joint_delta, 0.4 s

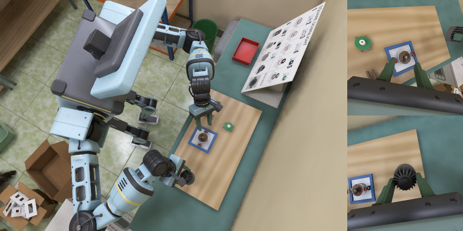R joints 121 72 -81 132 -111 86 -107, 483 -329 117, 46 -8 -88, -23 -97 -3, 50. L joints 105 11 -65 97 -111 78 34, 524 -95 115, 20 -53 -82, -72 -65 25, 45. Torso joints 331. Base. Camera 530 -347 1025, -16 28 -95, 97 22 -10

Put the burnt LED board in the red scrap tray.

R500500500500500500500490 L565452403471450490546500 B500500500
